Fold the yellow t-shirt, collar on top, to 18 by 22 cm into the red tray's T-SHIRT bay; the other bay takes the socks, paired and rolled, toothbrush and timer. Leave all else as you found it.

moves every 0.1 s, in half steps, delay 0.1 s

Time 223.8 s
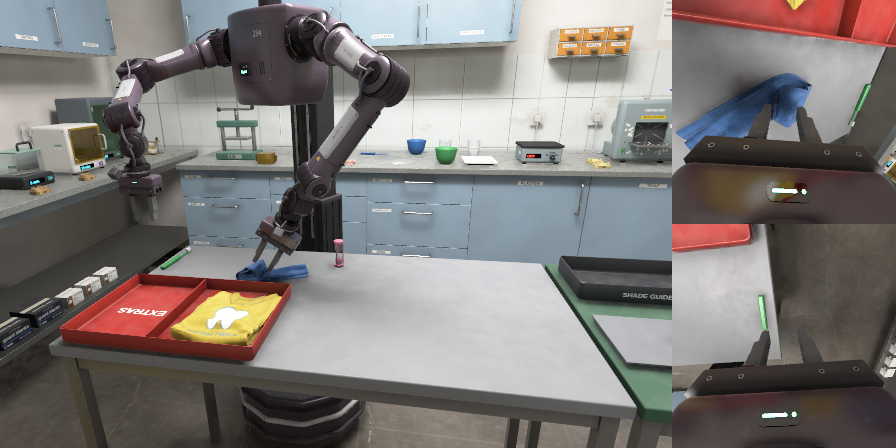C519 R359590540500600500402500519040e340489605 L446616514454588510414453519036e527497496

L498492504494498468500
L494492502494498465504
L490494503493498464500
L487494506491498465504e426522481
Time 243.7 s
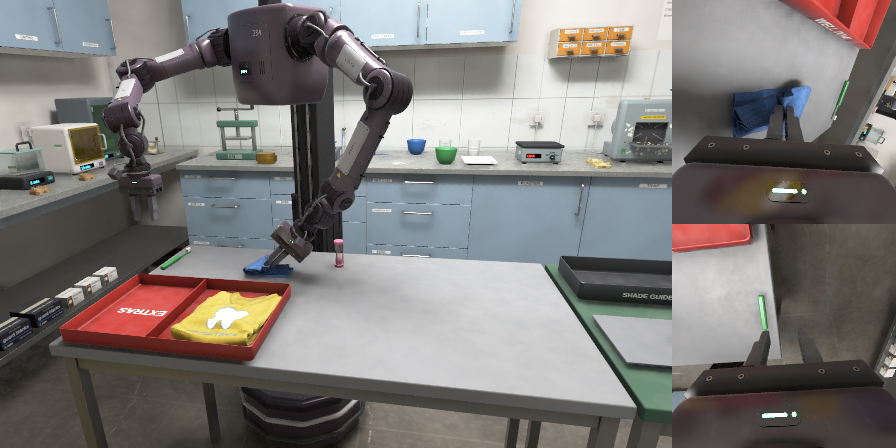C519 R359590540500600500402500519040e340489605 L449620520430571510430429509010e530503502

L498496501500500500508
L500494503499500498500
L500492503499500496515
L500490503499500493500
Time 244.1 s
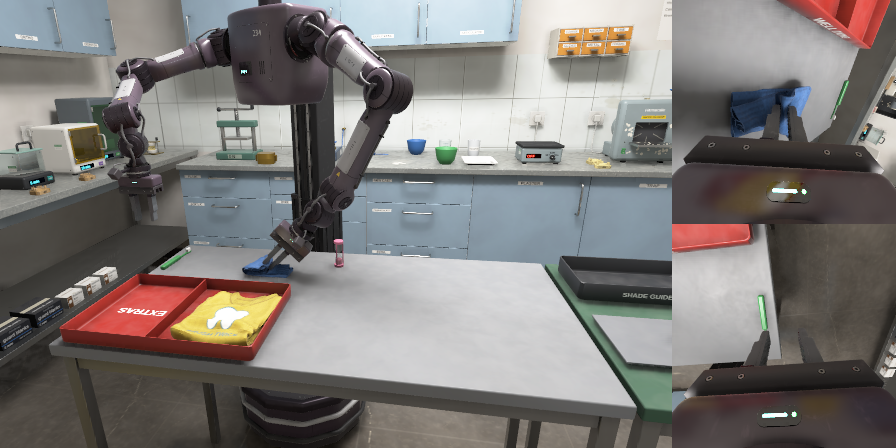C519 R359590540500600500402500519040e340489605 L448619520431571510429430510012e530502502

L501490502498500488510
L504490502497502484500
L504490502496502480504
L504492502496504477500
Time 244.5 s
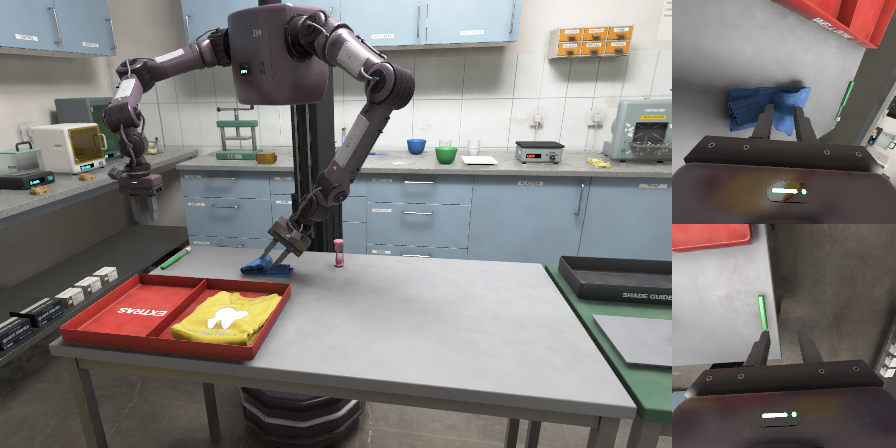C519 R359590540500600500402500519040e340489605 L449617520438578509423438511033e531499500

L504492502496506474503
L503492503495508473500
L503492503494508471503
L500492506494508471500e470500481
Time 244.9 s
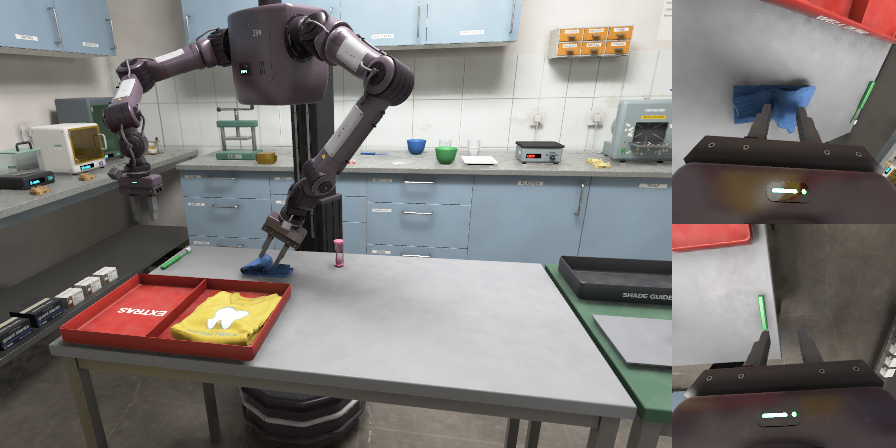C519 R359590540500600500402500519040e340489605 L450615520455589508413455517039e529497498

L495492507495510473503
L491492505492512472500
L490492506492512472503
L487492506494510474500
